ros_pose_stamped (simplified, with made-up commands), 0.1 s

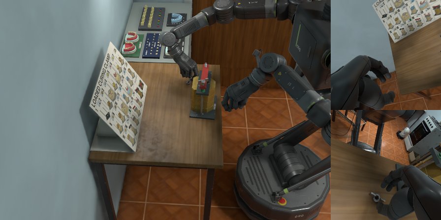R 514 -226 48, 0 -1 -100, -80 61 0, 32, tips 15 23 124, 24 70 125, 6 70 125, -10 40 66, -21 39 59. L 429 219 253, 1 0 -100, -100 0 -1, 28, tips 15 -26 124, 24 -68 125, 6 -68 125, -10 -41 66, -22 -39 59. Base. Camera 804 1169 1219, -9 -71 -70, -99 15 -3
right_pose: {position: {x: 0.5145, y: -0.2262, z: 0.0480}, orientation: {x: 0.444, y: -0.896, z: 0.003, w: 0.002}}
right_gripper: {position: 0.0320}
right_thumb: {thumb_x: 0.0149, thumb_y: 0.0234, thumb_z: 0.1241}
right_index: {index_x: 0.0240, index_y: 0.0702, index_z: 0.1254}
right_middle: {middle_x: 0.0065, middle_y: 0.0705, middle_z: 0.1253}
right_ring: {ring_x: -0.0100, ring_y: 0.0403, ring_z: 0.0662}
right_little: {little_x: -0.0210, little_y: 0.0395, little_z: 0.0592}
left_pose: {position: {x: 0.4290, y: 0.2195, z: 0.2525}, orientation: {x: -0.708, y: 0.706, z: -0.002, w: 0.003}}
left_gripper: {position: 0.0277}
left_thumb: {thumb_x: 0.0148, thumb_y: -0.0255, thumb_z: 0.1241}
left_index: {index_x: 0.0240, index_y: -0.0684, index_z: 0.1250}
left_middle: {middle_x: 0.0062, middle_y: -0.0681, middle_z: 0.1251}
left_ring: {ring_x: -0.0099, ring_y: -0.0405, ring_z: 0.0655}
left_little: {little_x: -0.0216, little_y: -0.0394, little_z: 0.0593}
base: {forward: 0.0000, left: 0.0000, turn_left: 0.000}

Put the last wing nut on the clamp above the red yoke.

right_pose: {position: {x: 0.5141, y: -0.2273, z: 0.0355}, orientation: {x: 0.446, y: -0.895, z: 0.000, w: 0.001}}
right_gripper: {position: 0.0318}
right_thumb: {thumb_x: 0.0147, thumb_y: 0.0232, thumb_z: 0.1241}
right_index: {index_x: 0.0240, index_y: 0.0704, index_z: 0.1255}
right_middle: {middle_x: 0.0065, middle_y: 0.0699, middle_z: 0.1254}
right_ring: {ring_x: -0.0101, ring_y: 0.0397, ring_z: 0.0657}
right_little: {little_x: -0.0209, little_y: 0.0396, little_z: 0.0586}
left_pose: {position: {x: 0.4289, y: 0.2196, z: 0.2525}, orientation: {x: -0.708, y: 0.706, z: -0.002, w: 0.003}}
left_gripper: {position: 0.0282}
left_thumb: {thumb_x: 0.0150, thumb_y: -0.0259, thumb_z: 0.1241}
left_index: {index_x: 0.0240, index_y: -0.0683, index_z: 0.1249}
left_middle: {middle_x: 0.0062, middle_y: -0.0680, middle_z: 0.1251}
left_ring: {ring_x: -0.0099, ring_y: -0.0405, ring_z: 0.0656}
left_little: {little_x: -0.0213, little_y: -0.0394, little_z: 0.0587}
base: {forward: 0.0001, left: -0.0001, turn_left: 0.000}
